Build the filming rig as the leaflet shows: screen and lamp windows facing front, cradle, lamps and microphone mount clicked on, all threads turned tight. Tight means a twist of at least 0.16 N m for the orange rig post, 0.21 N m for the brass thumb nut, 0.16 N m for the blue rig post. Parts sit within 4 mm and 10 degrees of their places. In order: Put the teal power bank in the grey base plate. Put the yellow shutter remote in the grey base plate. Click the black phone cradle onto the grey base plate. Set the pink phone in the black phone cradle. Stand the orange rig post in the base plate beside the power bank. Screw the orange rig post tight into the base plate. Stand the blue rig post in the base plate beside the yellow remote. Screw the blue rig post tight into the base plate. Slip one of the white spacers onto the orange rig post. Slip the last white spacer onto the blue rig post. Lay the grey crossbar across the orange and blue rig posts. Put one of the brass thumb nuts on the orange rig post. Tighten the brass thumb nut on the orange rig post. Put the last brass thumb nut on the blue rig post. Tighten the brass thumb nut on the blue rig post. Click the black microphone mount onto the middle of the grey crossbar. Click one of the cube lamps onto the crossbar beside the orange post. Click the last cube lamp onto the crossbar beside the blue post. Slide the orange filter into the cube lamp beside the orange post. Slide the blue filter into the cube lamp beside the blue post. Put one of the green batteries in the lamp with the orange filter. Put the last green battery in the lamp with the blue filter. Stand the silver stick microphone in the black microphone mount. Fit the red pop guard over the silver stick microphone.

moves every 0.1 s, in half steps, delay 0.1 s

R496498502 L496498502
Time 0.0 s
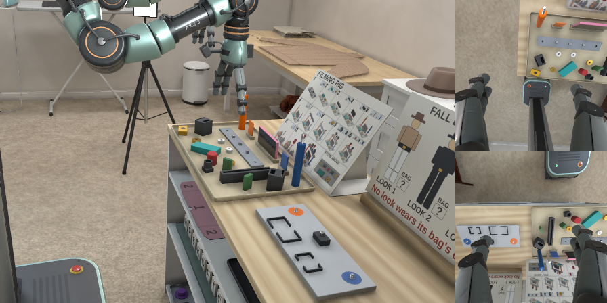C524 R509585522500600500463500593126t500425646i512574647m488574647e439554496 L485580651500600500537500407126t500575645i512426647m488426647e411544632

hold
hold
R498496500
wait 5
R494498502t500501500i500499500m500499500 L494500502
R488506507500506500500t500509500i500491500m500491500 L481504511
R475516515500514500500t500512500i500488500m500488500 L463512524
R459532528498526498500t500511500i500489500m500489500 L440520539
R440546537498538498500t500508499i500490499m500490499 L424530553
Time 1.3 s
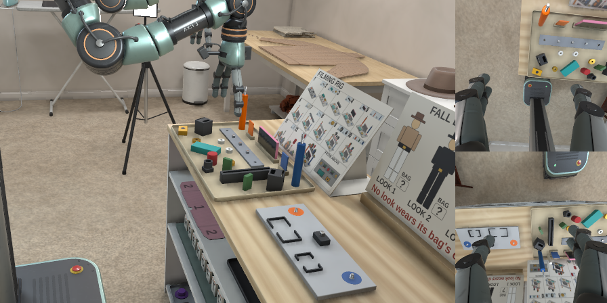C524 R506588524500600500470500595111t500435646i512563647m488563647e435558497 L480582655500600500537500407126t500575645i512426647m488426647e406549634

R428558545500546500500t500507500i500489500m500489500 L426532555
R428560547500546500500t500506500i500489500m500489500 L454518534
R453540530500530500500t500506500i500488500m500488500
R486512509t500507500i500489496m500489496
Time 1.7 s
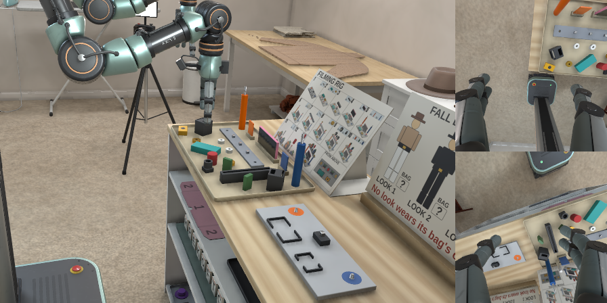C524 R492601534501600499501501600091t500443646i512551647m488551647e422566503 L468587664500600500537500407126t500575645i512426647m488426647e398556638

Rt500508500i500489492m500489492
R500498498502500500500t500508500i500490489m500490489
Rt500509497i500495493m500495493
R496496500500500500500t500509493i500496494m500496494 L494498502500500498500
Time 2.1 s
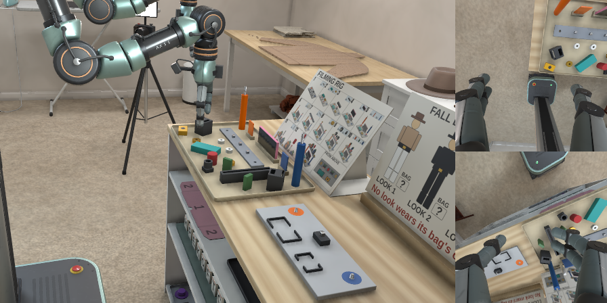C524 R492601534500600500503500600065t500454645i512536637m488536637e422566502 L469587663500600500537500407126t500575645i512426647m488426647e398555638

Rt500509490
Rt500505493
Rt500504494i500500499m500500499
Rt500503496
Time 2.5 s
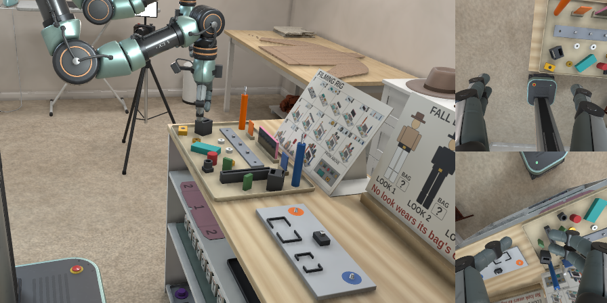C524 R492601534500600500503500600054t500463636i512534634m488534634e422566502 L469587663500600500537500407126t500575645i512426647m488426647e398556638

Rt500503502i500497499m500497499
Rt500499502i500500499m500500499
Rt500500499i500499500m500499500
Rt500500496i500502500m500502500
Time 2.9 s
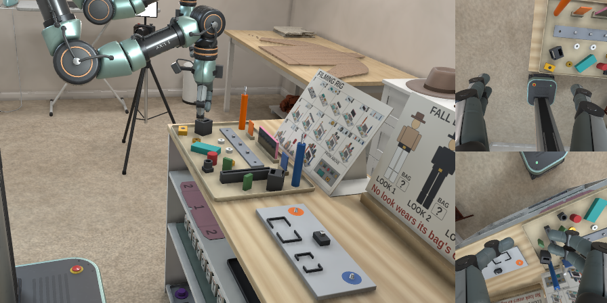C524 R492601534500600500503500600051t500464635i512533633m488533633e422566502 L469587663500600500537500407126t500575645i512426647m488426647e398556638

R496498500
Ri500501500m500501500
R492502504500504500500
R486508509500508500500
R471520519500518500500
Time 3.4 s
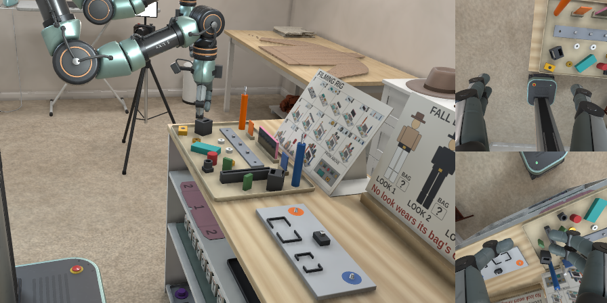C524 R491602535500600500506500600052t500465632i512534633m488534633e421567503 L469587663500600500537500407126t500575645i512426647m488426647e398556638

R453538530500530500500
R436554539500540500500
R426562547500548500500
R422570549500552500500
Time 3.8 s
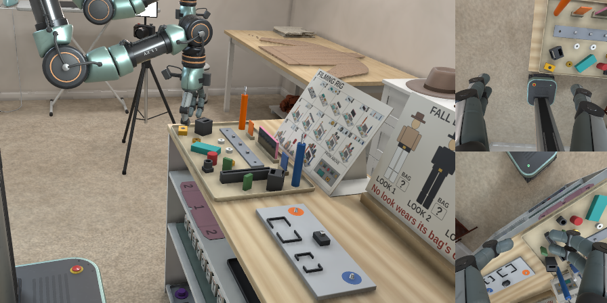C524 R478613543500600500534500594052t500465632i512534633m488534633e407572512 L469587663500600500537500407126t500575645i512426647m488426647e398556638

R426570547500550500500
R434578541500542500500 L498498500
R453586530500530500500
R473576517500518500500
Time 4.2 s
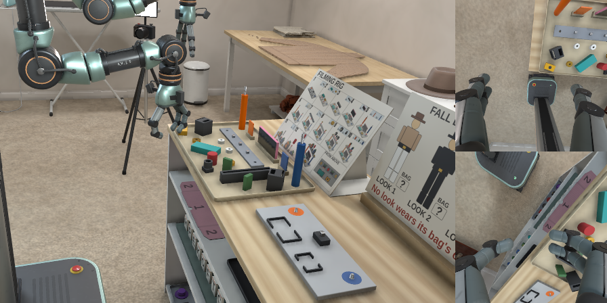C524 R466628551500600500559500581052t500465632i512534633m488534633e391573522 L469587664500600500537500407126t500575645i512426647m488426647e398556638

R486558507
R496534500
R498514498500500498500
hold
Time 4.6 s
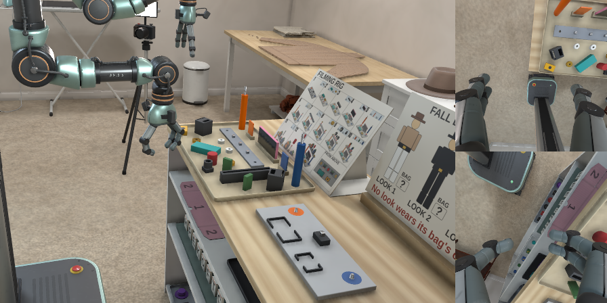C524 R464639552499600500563501577052t500465632i512534633m488534633e390573523 L469587663500600500537500407126t500575645i512426647m488426647e398556638

hold
hold
hold
B504500504
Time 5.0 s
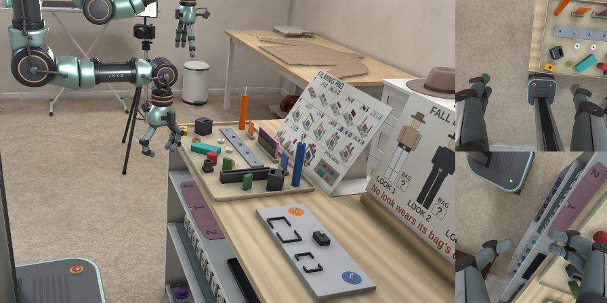C524 R464639552500600500564500577052t500465632i512534633m488534633e390573523 L469587663500600500537500407126t500575645i512426647m488426647e398556638

B514500516
B528501532
B540502547
B548503556
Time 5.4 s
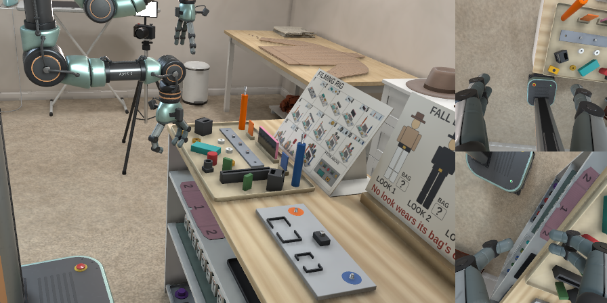C524 R476639569501600500555500584052t500465632i512534633m488534633e403573531 L469586680501600501547500412126t500575645i512426647m488426647e401556646

B551503558
B549503556
B541502547
B528501534
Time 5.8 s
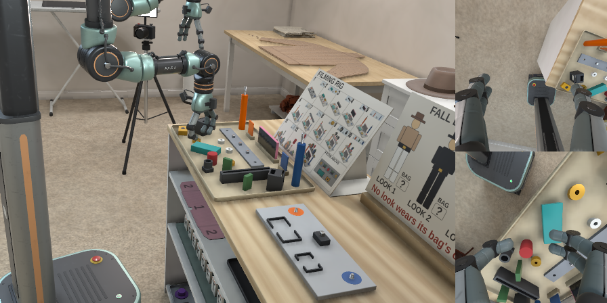C524 R493640596500600499542501591052t500465632i512534633m488534633e427573548 L470588705500600500559500419126t500575645i512426647m488426647e406556662

B513501517
hold
hold
hold
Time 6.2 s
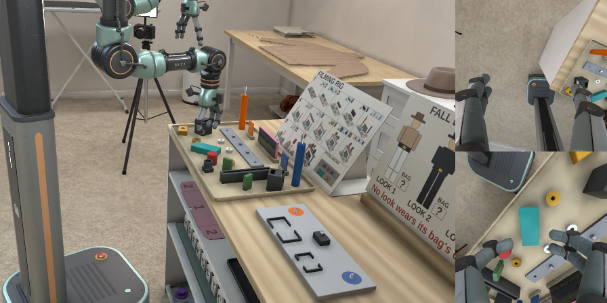C524 R493639600500600500540500592052t500465632i512534633m488534633e430573552 L467587708501600500562500421126t500575645i512426647m488426647e406556664

hold
hold
hold
hold
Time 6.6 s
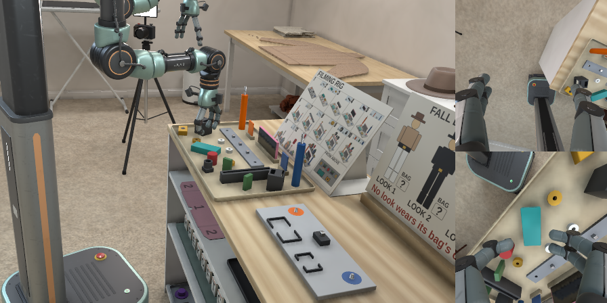C524 R494639601500600500540500592052t500465632i512534633m488534633e431573552 L468587709500600500562500421126t500575645i512426647m488426647e407556665

hold
hold
hold
E488497
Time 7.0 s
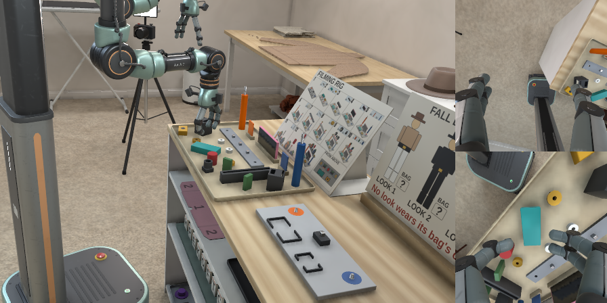C524 R493639600500600500540500592052t500465632i512534633m488534633e431573552 L467587709500600500562500421126t500575645i512426647m488426647e407556664

E462491
E429484
E403478
E392476
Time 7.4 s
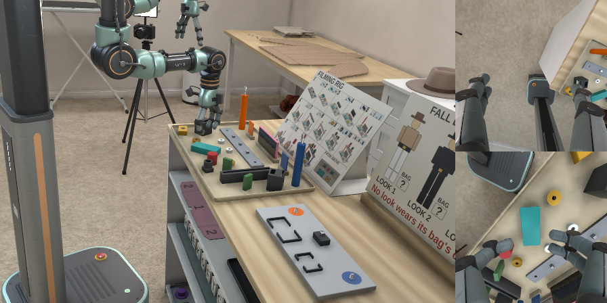C524 R494639601500600500540500592052t500465632i512534633m488534633e431573552 L468587709500600500562500421126t500575645i512426647m488426647e407556664

E404478
E433485
hold
hold
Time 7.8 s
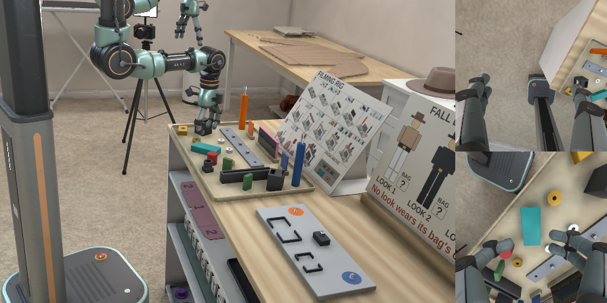C524 R494639601500600500540500592052t500465632i512534633m488534633e431573552 L467587709500600500562500421126t500575645i512426647m488426647e407556664

hold
hold
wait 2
R499504498
R499510498
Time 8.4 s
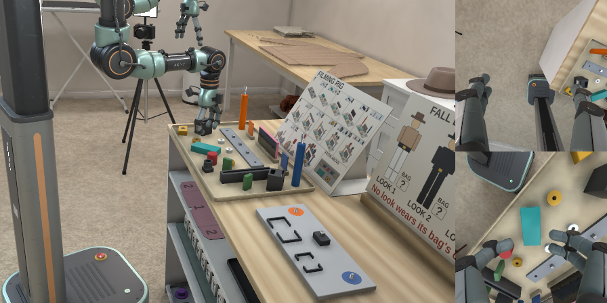C524 R494639601500600500540500592052t500465632i512534633m488534633e431573552 L467587709500600500562500421126t500575645i512426647m488426647e407556664

R499518498
R499526498
R499532498
R499530498
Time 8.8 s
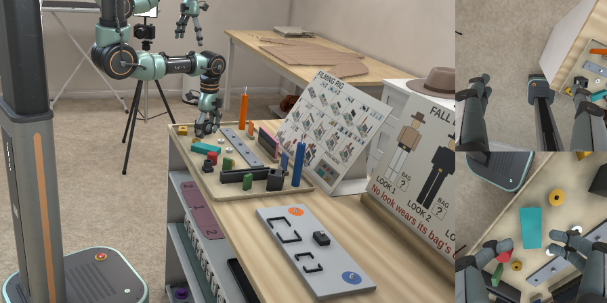C524 R494645600500600500540500592052t500465632i512534633m488534633e432573552 L467587709500600500562500421126t500575645i512426647m488426647e407556664

R498522499
R498516501
hold
hold
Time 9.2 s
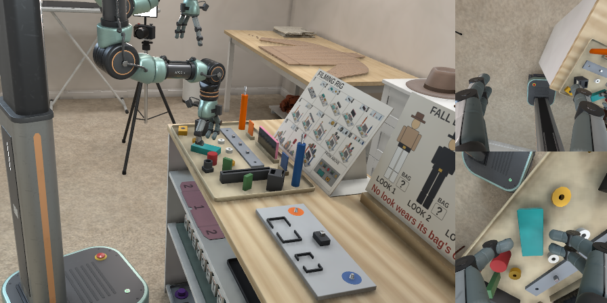C524 R494649600500600500540500592052t500465632i512534633m488534633e432573552 L467587709500600500562500421126t500575645i512426647m488426647e407556664

R498498499
hold
hold
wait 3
R499514498
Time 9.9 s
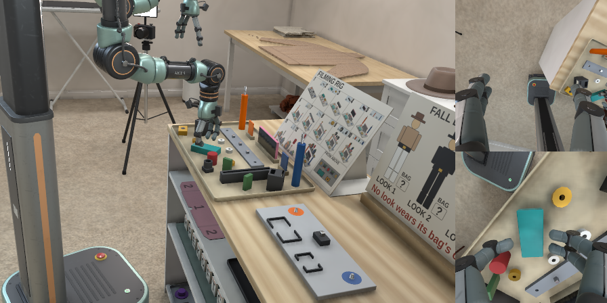C524 R494649600500600500540500592052t500465632i512534633m488534633e432573552 L467587709500600500562500421126t500575645i512426647m488426647e407556664

R499528498502500499500t500504498i500496498m500496498
R499532498t500505498i500495498m500495498
R498528499i500495498m500495498
R498516501
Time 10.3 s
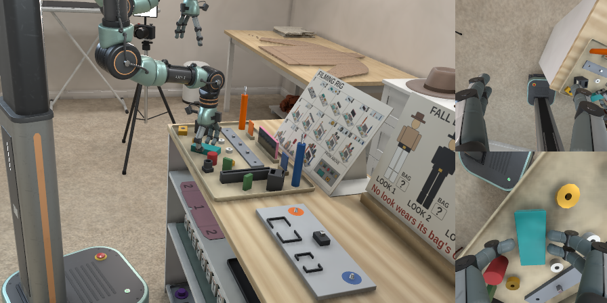C524 R494656600500600500540500592043t500470630i512529631m488529631e434573553 L468587709500600500562500421126t500575645i512426647m488426647e407556664

R498504501t500501499i500495499m500495499
hold
Rt500506499i500499499m500499499
Rt500511497i500496498m500496498
Rt500515495i500493497m500493497
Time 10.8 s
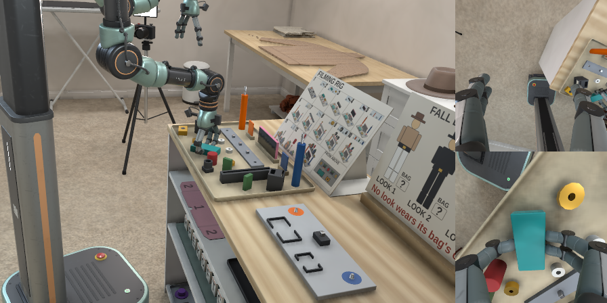C524 R494657600500600500540499592039t500471629i512527630m488527630e434573553 L467587709500600500562500421126t500575645i512426647m488426647e407556664

R500494500t500516493i500488495m500488495
R500476500m500487495
R498452501t500514494
R498426499m500488496
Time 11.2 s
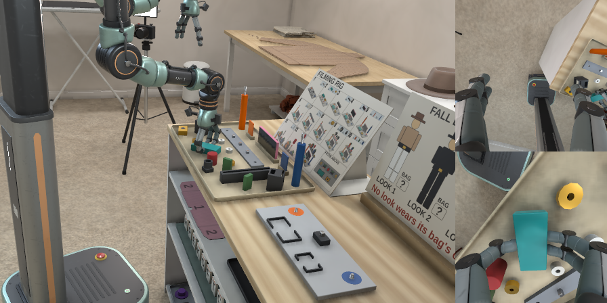C524 R494652600500600501540499592036t500474629i512527630m488527630e433573552 L468587709500600500562500421126t500575645i512426647m488426647e407556664

R498408499t500513494i500489496m500489496
R499416498
R498444499i500490497m500490497
R499472498t500512495
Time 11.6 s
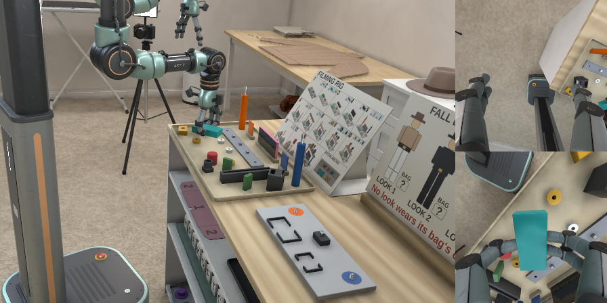C524 R494637600501600501540499592036t500474630i512527630m488527630e430573551 L467587709500600500562500421126t500575645i512426647m488426647e407556664

hold
hold
R498498499t500511495i500491497m500491497
hold
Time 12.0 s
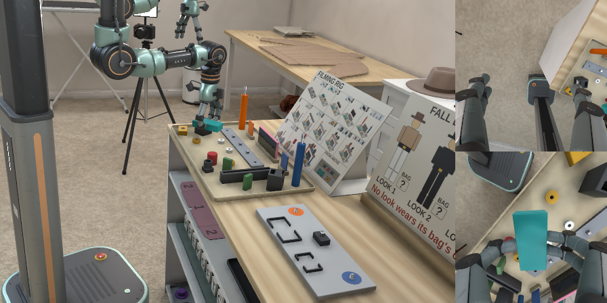C524 R494635600500600501540499592036t500474630i512527630m488527630e431573551 L468587709500600500562500421126t500575645i512426647m488426647e407556664

R498506499e503510503 L498508499e501508502
R498524499e505526503 L498524499e501524502
R498540501e505538503 L498540499e501538502
R500550500e505542503 L498550501e498542501
R500548500500500500500e504542501 L498548501e498542501
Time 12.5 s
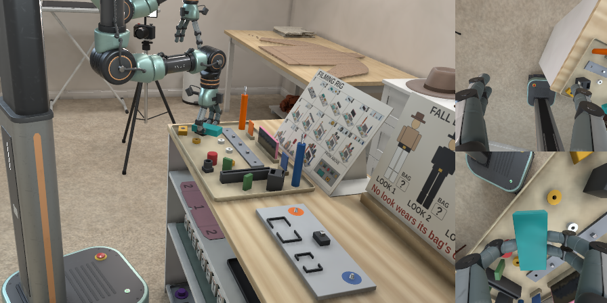C524 R494643600500600500540500592036t500474630i512527630m488527630e431580551 L467596709500600500562500421126t500575645i512426647m488426647e406563664

R498540499e502540501 L498540499e501540502
R498536499e502542501 L497538497e502540501
R498530499e502542501 L497532497e503540503
R498516501e502534501 L498518499e505528505
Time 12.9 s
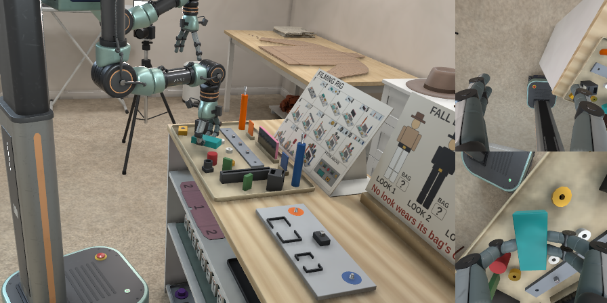C524 R494651600500600500540500592036t500474630i512527630m488527630e431589551 L467604709500600500562500421126t500575645i512426647m488426647e406572664

hold
R498498499
hold
hold
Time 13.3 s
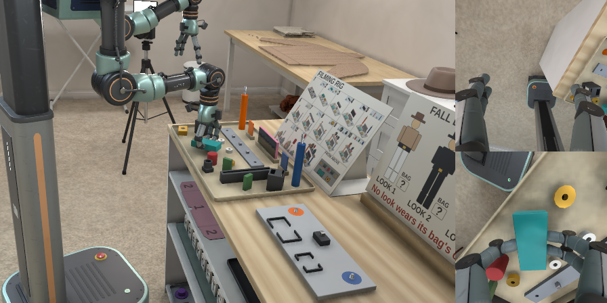C524 R494652600500600500540500592036t500474630i512527630m488527630e431591551 L467605709500600500562500421126t500575645i512426647m488426647e407573664

R499498498
R499486498
R501474496500502500500
R509462479500504500500
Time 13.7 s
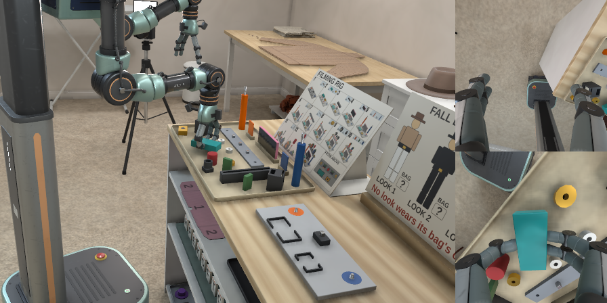C524 R494651600500600500540500592036t500474630i512527630m488527630e431591551 L467605709500600500562500421126t500575645i512426647m488426647e407573664

R518456460500508500500
R527456439500512500500
R536464421500516500500
R548476402500520500500
